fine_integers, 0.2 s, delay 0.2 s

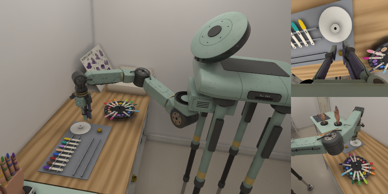R 775 -61 98, -11 2 -99, -23 -97 1, 17. Base. Camera 358 928 853, 7 -86 -50, -99 -12 7
77539,-6100,9820,-31092,3652,1802,1662,0,0,0

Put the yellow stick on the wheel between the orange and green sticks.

80777,4306,7147,-31296,671,2052,1662,-14,-19,-3
